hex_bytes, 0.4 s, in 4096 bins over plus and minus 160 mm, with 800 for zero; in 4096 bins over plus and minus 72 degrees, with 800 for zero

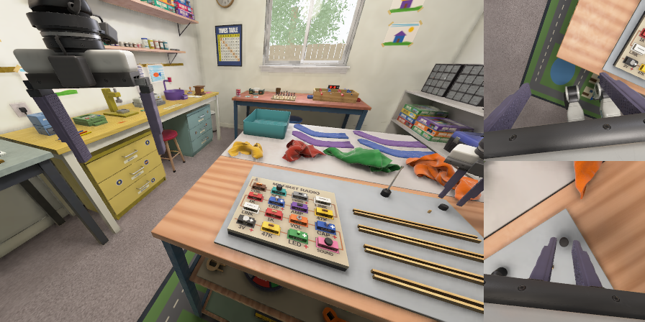R 670 370 373, 15 99 9, 52 0 -86, 29. L -236 153 284, 0 100 0, 97 0 22, 128. Base. Camera 430, 0 53 85, 100 0 0

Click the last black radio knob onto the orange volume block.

7C47FC941800800800C59800800800800800800000800800800
